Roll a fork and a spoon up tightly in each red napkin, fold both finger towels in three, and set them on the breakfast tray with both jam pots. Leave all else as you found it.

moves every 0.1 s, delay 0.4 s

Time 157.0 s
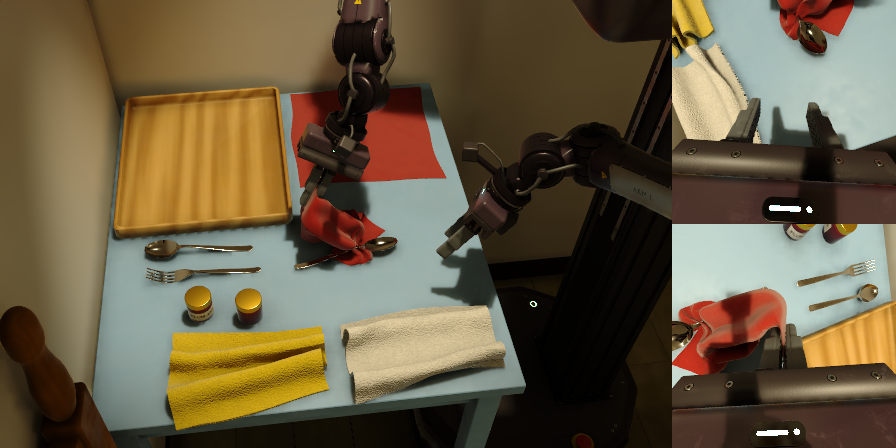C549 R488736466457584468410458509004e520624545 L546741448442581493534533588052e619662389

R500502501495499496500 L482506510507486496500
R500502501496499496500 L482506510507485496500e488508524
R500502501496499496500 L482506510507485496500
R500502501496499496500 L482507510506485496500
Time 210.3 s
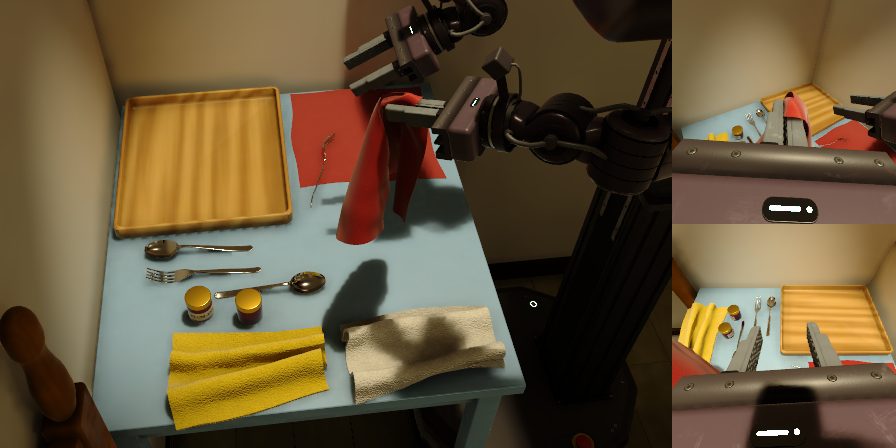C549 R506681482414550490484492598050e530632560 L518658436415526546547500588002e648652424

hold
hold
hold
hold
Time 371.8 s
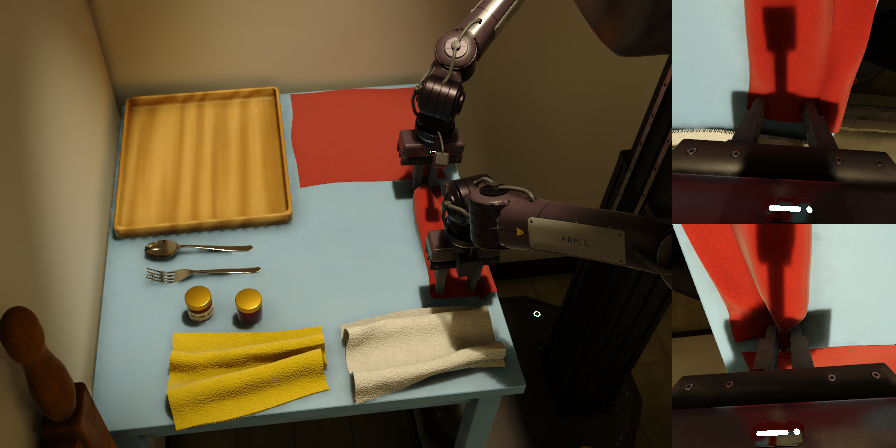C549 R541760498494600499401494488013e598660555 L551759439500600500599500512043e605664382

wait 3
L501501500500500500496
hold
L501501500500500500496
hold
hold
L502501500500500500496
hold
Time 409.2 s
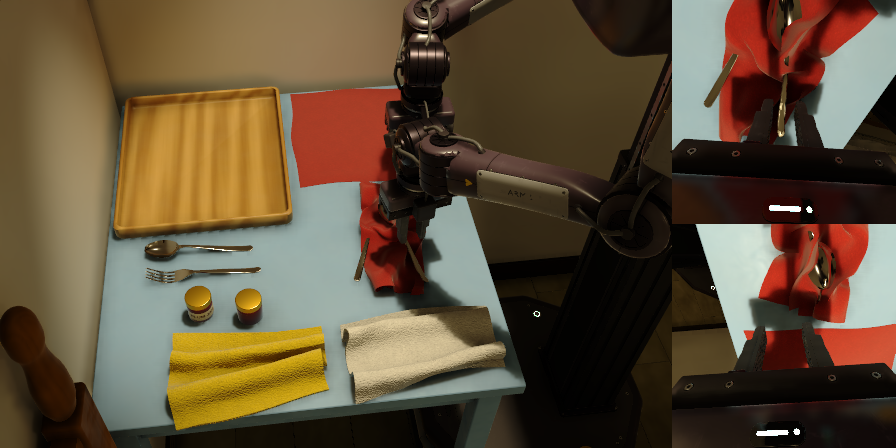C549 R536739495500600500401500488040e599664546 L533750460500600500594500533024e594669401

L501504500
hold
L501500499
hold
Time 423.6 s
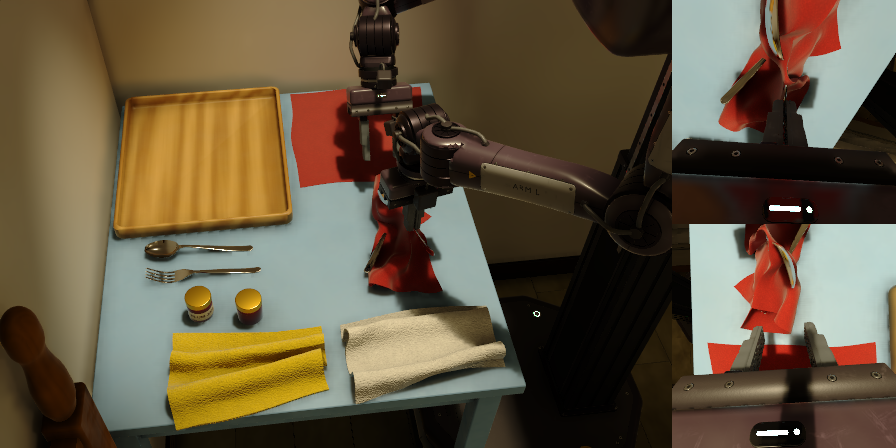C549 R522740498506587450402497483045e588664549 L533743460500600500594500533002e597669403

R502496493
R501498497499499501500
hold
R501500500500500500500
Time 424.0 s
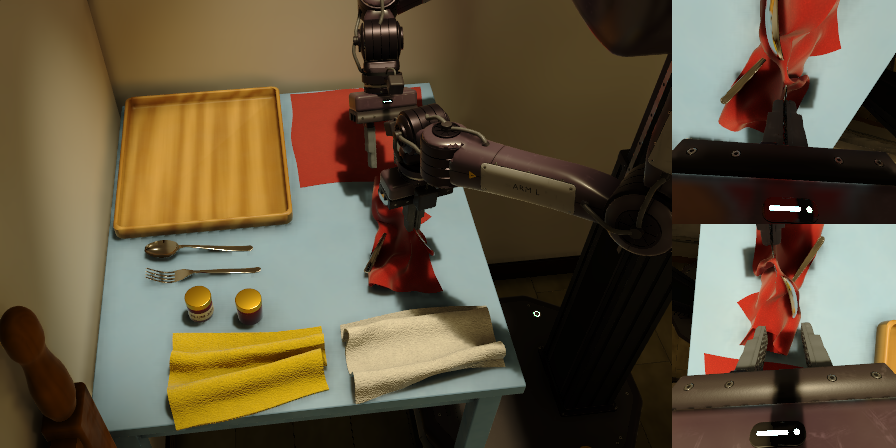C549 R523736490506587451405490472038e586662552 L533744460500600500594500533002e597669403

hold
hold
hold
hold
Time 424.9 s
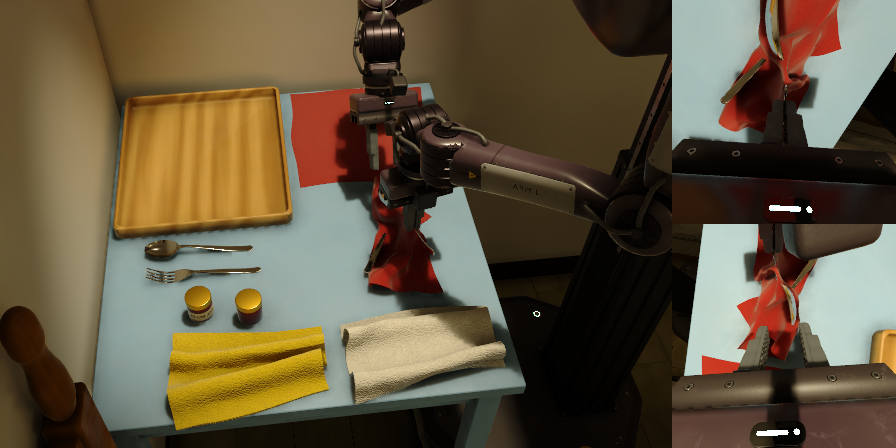C549 R523735488506586450405489469034e586663552 L533743460500600500594500533002e597669403

R500507493500497502500
R500509492500496503500
R500510492500495503500
R499510492500495503497
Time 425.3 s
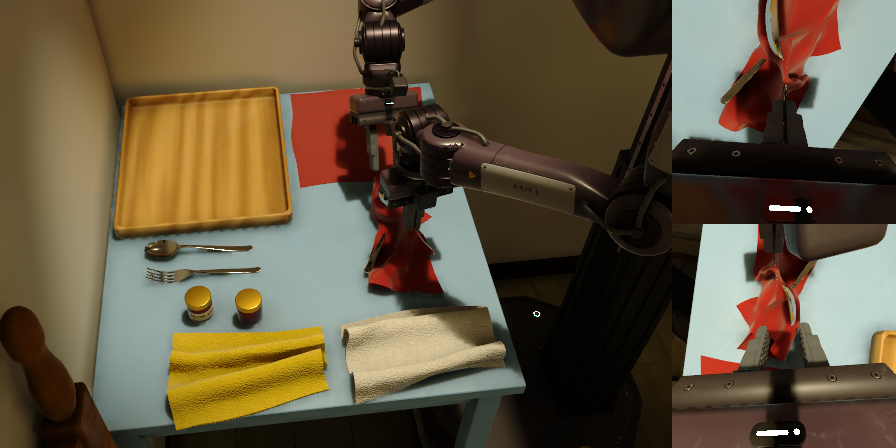C549 R523736488506586450406488468034e586663552 L533743460500600500594500533002e597669403

R499508493500497502500
R500505495500498501500
R501502497
R501500499500499501500
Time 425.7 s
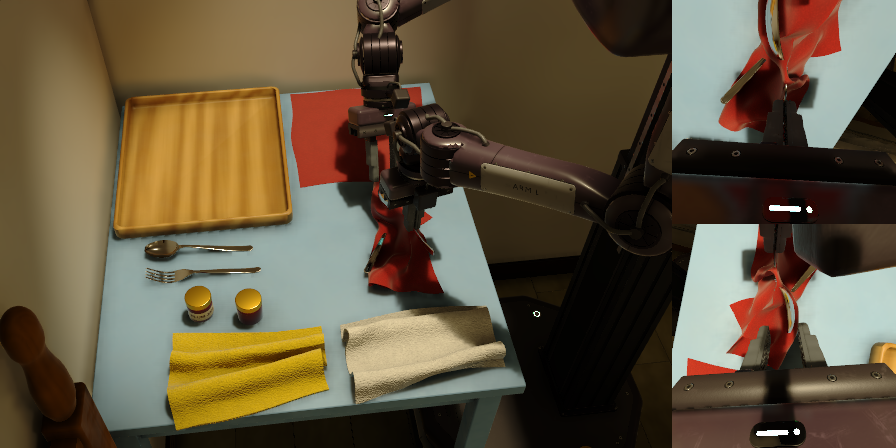C549 R522740485506587450409485462028e584663550 L533743460500600500594500533002e597669403

hold
hold
R501500499500500500497
hold
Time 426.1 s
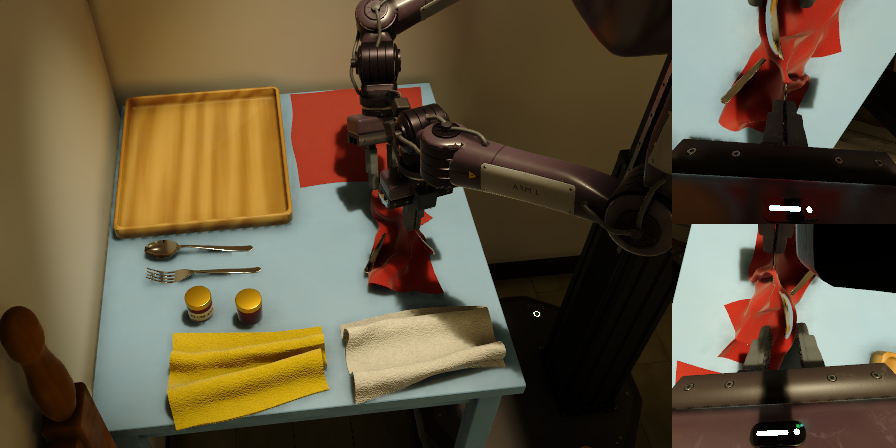C549 R522743483506587450410483460028e583664549 L533743460500600500594500533002e597669403

R501499499
hold
R501499500500501500497
hold
R501499500500500500497
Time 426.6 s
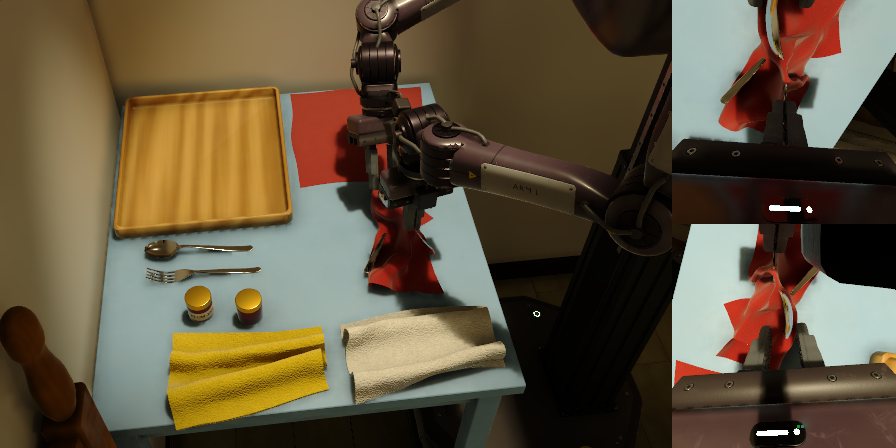C549 R522743483506587450410483459028e583664549 L533743460500600500594500533002e597669403

hold
R501500499500500500497
hold
R501499499500500500497
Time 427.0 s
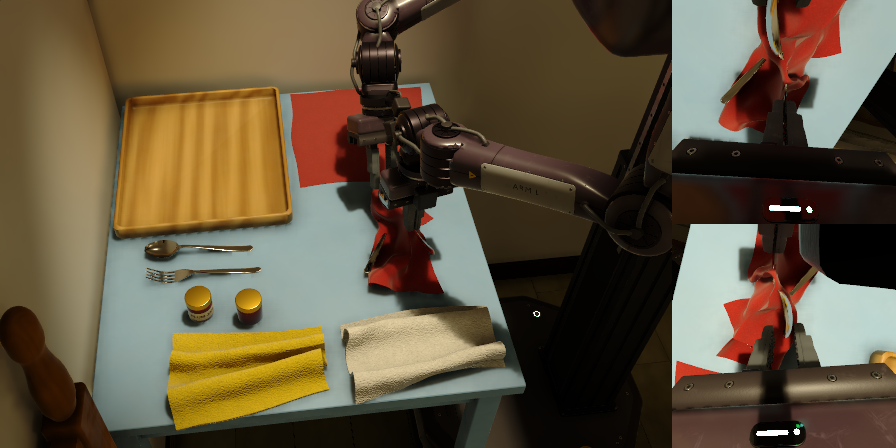C549 R522743483506586450410483460022e583664549 L533743460500600500594500533002e597669403

hold
R501499499500500501497
hold
R501500500501500500497
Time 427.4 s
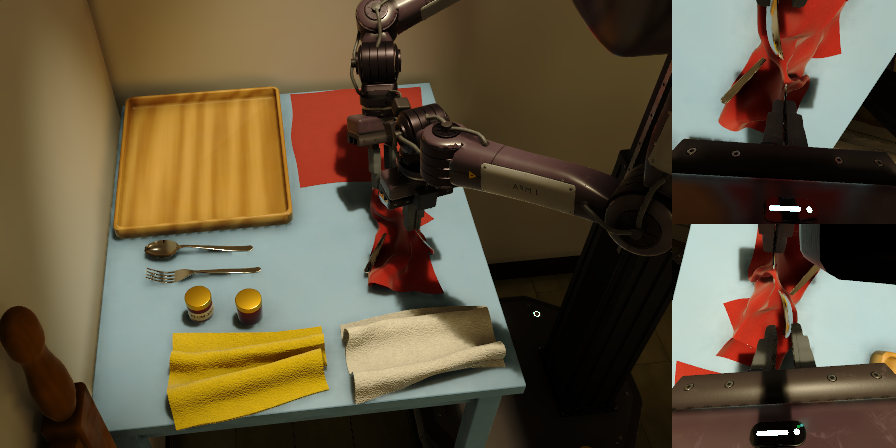C549 R522743483506586450410483460016e583664549 L533743460500600500594500533002e597669403

hold
R501499499500500500497
hold
hold
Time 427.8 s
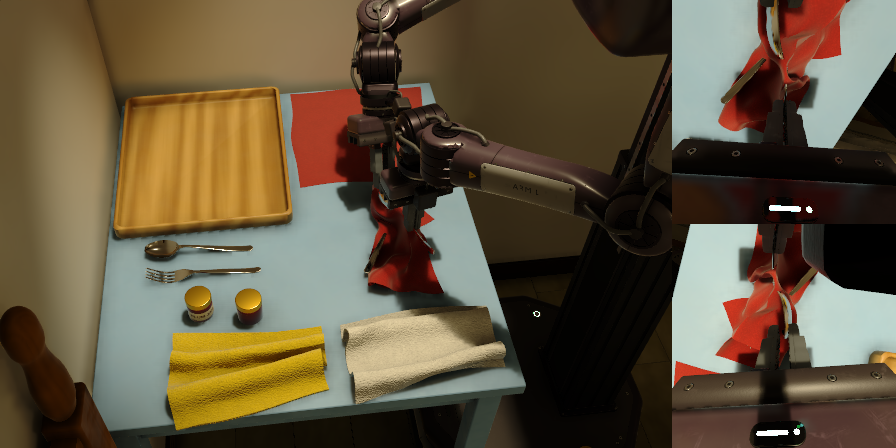C549 R522743483505586450410482460010e583664549 L533743460500600500594500533002e597669403

hold
hold
hold
hold
hold
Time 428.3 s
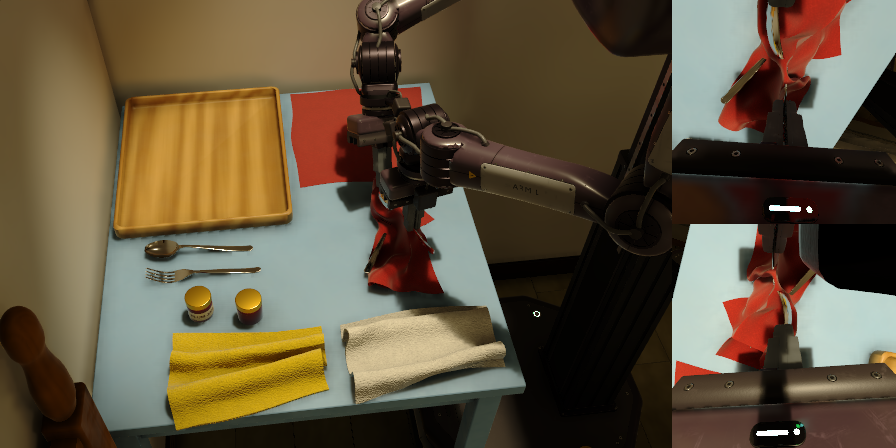C549 R522743483506587450410483460000e583664549 L533743460500600500594500533002e597669403

R501499501502500500510
R501498503504501500515
R501496505506502500500 L501501500500500499500
R501495506507503500525 L501503499501500497500
R501495507508503500500 L500505498501500495500
R501496508509503500515 L499507498501500492500
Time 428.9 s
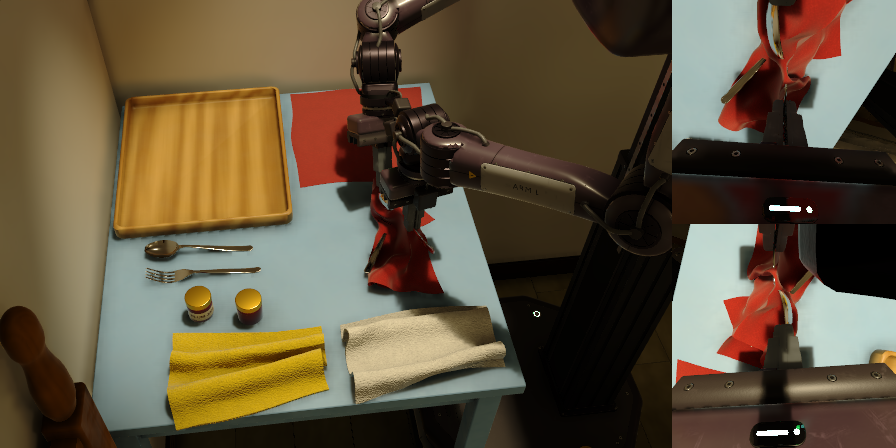C549 R522742484506588452410484460000e583664549 L533743460500600500594500533002e597669403

R501496507509503500500 L499510497501500489500
R501495506508503500500 L500511498501500488500
R501496504 L501507499501500493500e485497513
R501499501 L501502499e488498502
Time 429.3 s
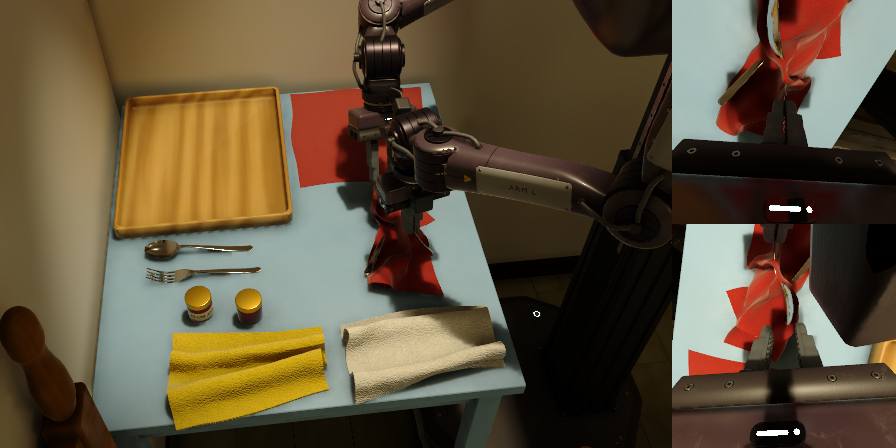C549 R522741486504592460408487462025e584663550 L533745460505600501594495533002e596669406

R501500499501500500509 L501501497500500499500e489499499
R501498501504501499500 L500507497500500493500
R501495505506502500500 L499512496501500487500
R500496504504502500500 L500509499501500490500e472492512
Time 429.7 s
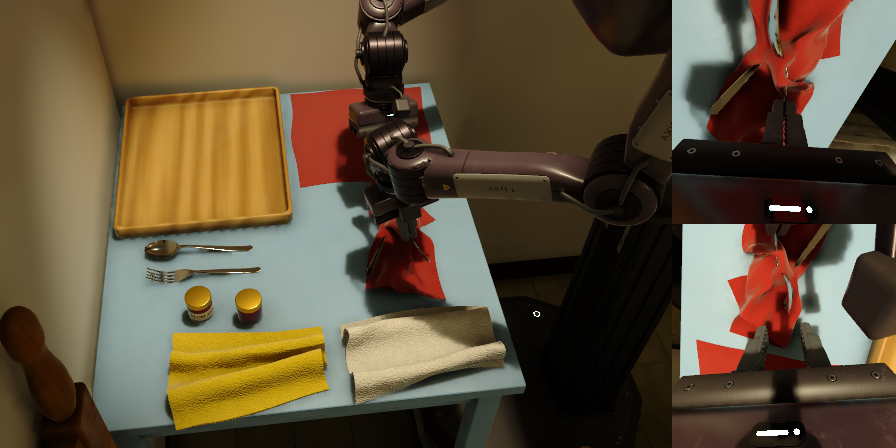C549 R522739489503595470407491464036e583663551 L532749460519598502593481533002e592669414

L500503500500500497506e478494500
R501500499501500500500 Le481495495
Le481494494
R501499499500500500505 L502499498500499499500e480493495
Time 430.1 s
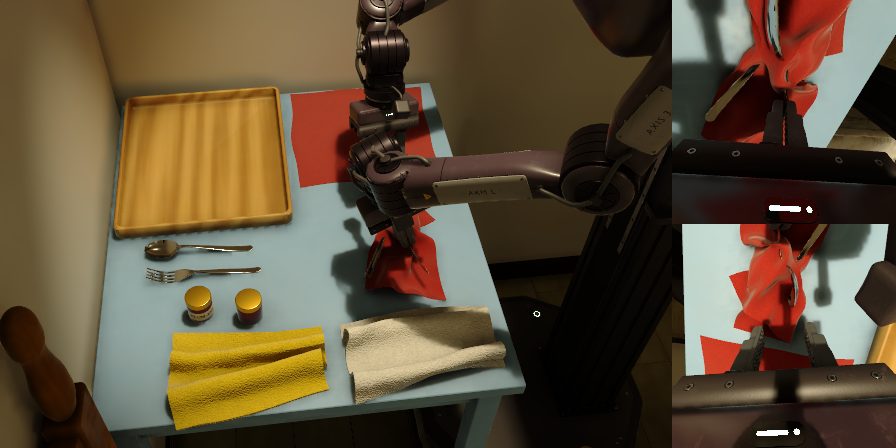C549 R522738491502597475406494466045e583663550 L532753459531595504590469532002e584667418

R501498501501500500500 L501503498501499495500e476490502
R500497503503501500500 L499507498501500492500
R500498502503501500500 L499506499500500494500
hold
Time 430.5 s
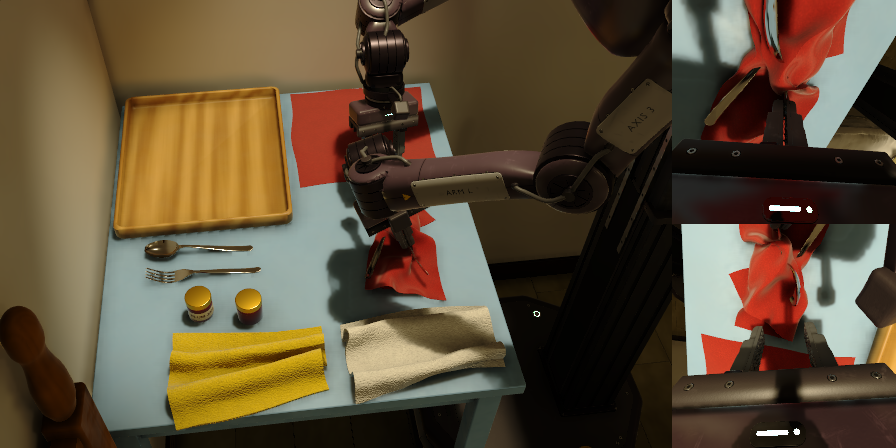C549 R522738491503597476406494466045e582663550 L532753459532595503589469532002e576665416

L502500498500500500500
L502499498
hold
hold
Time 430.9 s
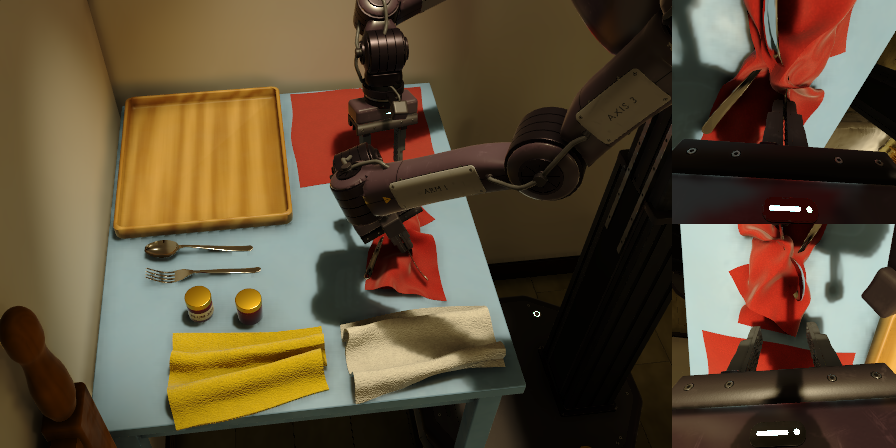C549 R521738492503598479406496467050e582663550 L531755459540591505586460532002e567660418

hold
L501499500500500500520
hold
hold
hold
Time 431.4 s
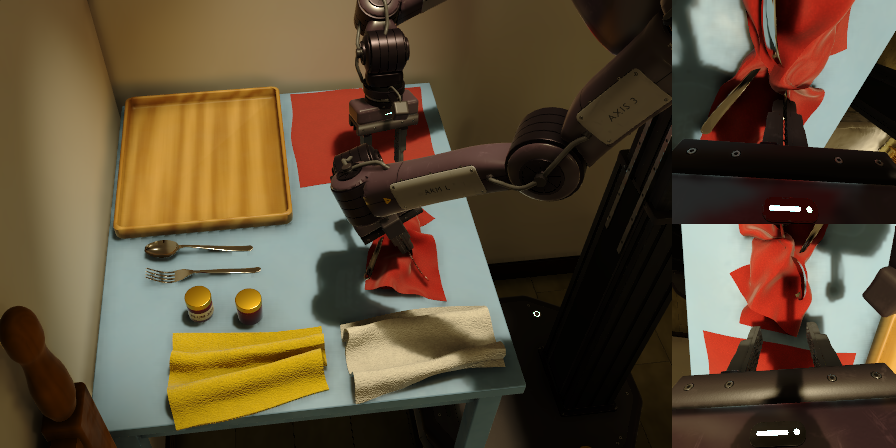C549 R522738492503598479406496467050e582663549 L531755459540591505586461532002e567661418

hold
hold
hold
hold
hold
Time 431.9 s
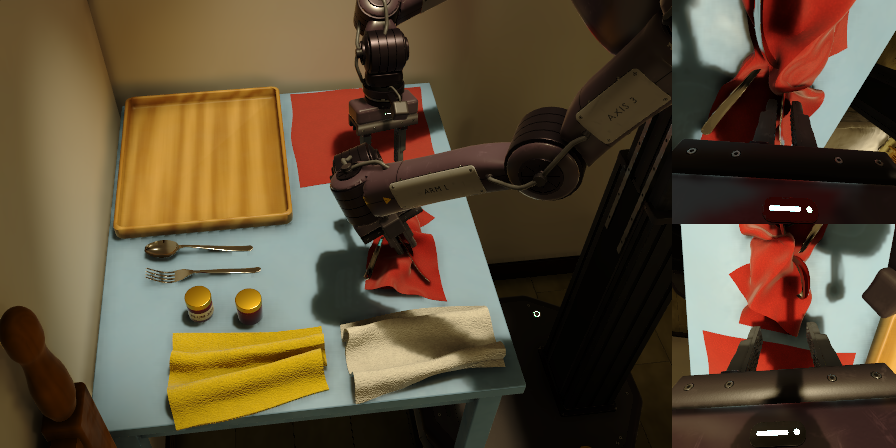C549 R522738492503598479406496467050e582663550 L531755459540591505586460532015e567660418

hold
L502499498
hold
L501499499
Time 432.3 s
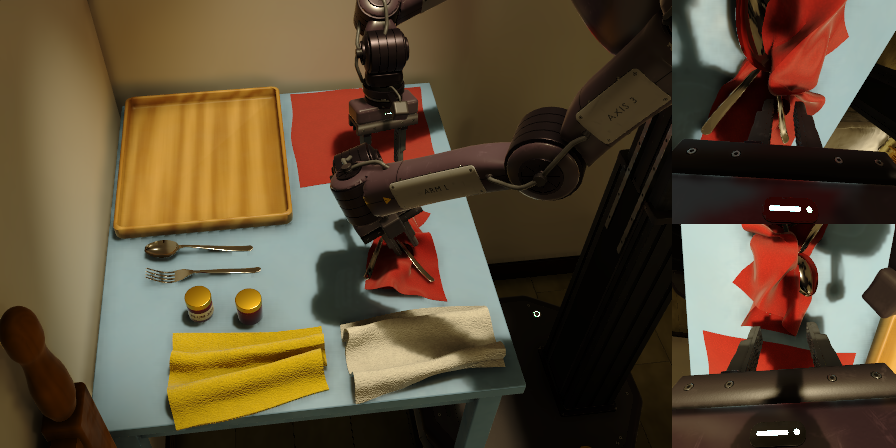C549 R522738492503598479406496467050e582663550 L531755459540591505586461532022e567660418

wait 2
L499494499500500501500
L497488498500501502500
L496484497501502504500
L496482496501503506500e514507497
L498483494500503508500e521509498
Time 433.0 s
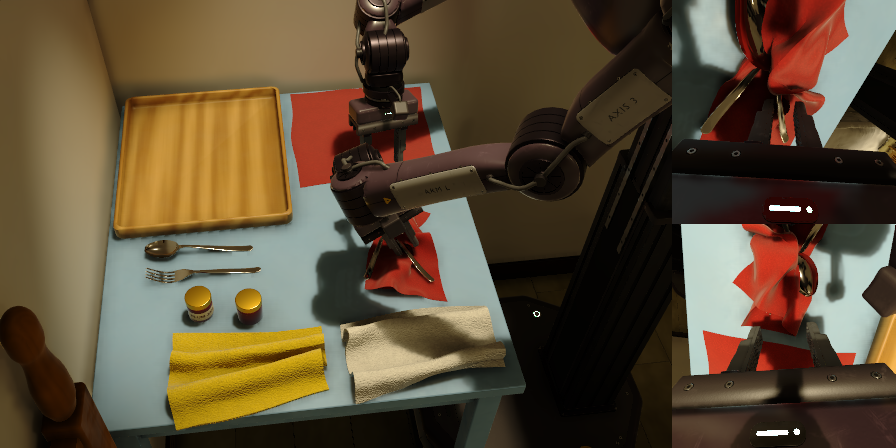C549 R522738492503598479406496467050e582663550 L532755459540591505586460532022e567661418

L499485492500504509500e524510496
L500488485500505510500e527510490
L502490478499506512500e530510481
L504492473499508514500e531508468
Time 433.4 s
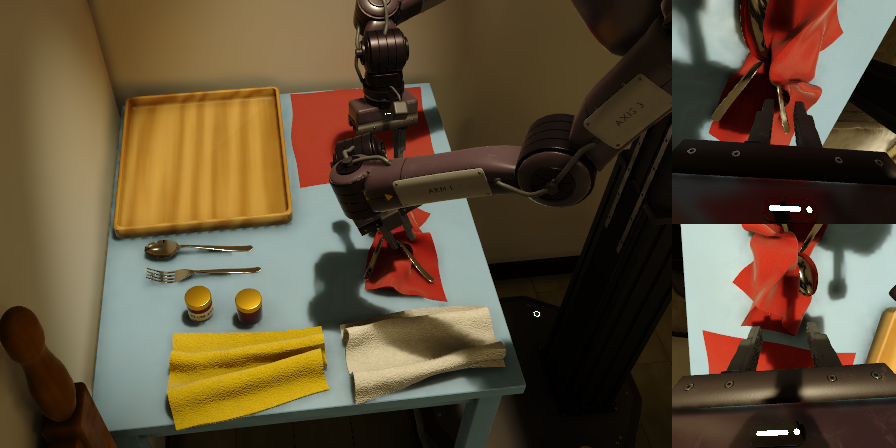C549 R522738492503598479406496467050e582663550 L530750458536593504588464530022e571663416

L505493470500508514500
L505496472500507512500
L505498478500506509500
L503499489500503505500
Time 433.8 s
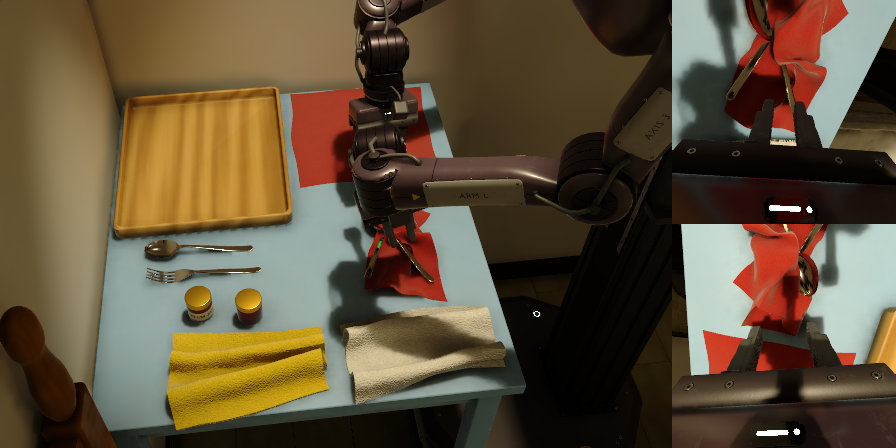C549 R522738492503598479406496467050e582663550 L529743452519598502595481523022e584667412

hold
hold
hold
hold
